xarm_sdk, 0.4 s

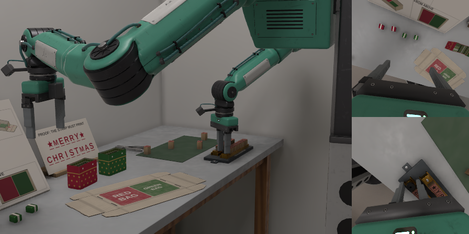R 317 -348 44, 0 0 -100, 74 -67 0, 32. L 593 303 234, 0 0 -100, 0 -100 0, 110. Base. Camera -117 1284 486, 35 -92 -19, -94 -35 -1
right.set_servo_cartesian([316.8, -348.3, 44.3, 179.7, 0.0, 48.2])
right.set_gripper_position(251)
left.set_servo_cartesian([593.2, 303.1, 233.9, -180.0, 0.1, 0.0])
left.set_gripper_position(850)
base.move(0.0, 0.0, 0.0)

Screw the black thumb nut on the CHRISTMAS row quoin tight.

right.set_servo_cartesian([309.8, -346.0, 43.9, 179.8, 0.0, 98.4])
right.set_gripper_position(291)
left.set_servo_cartesian([593.2, 303.0, 233.9, -180.0, 0.1, 0.0])
base.move(0.1, 0.0, 0.0)
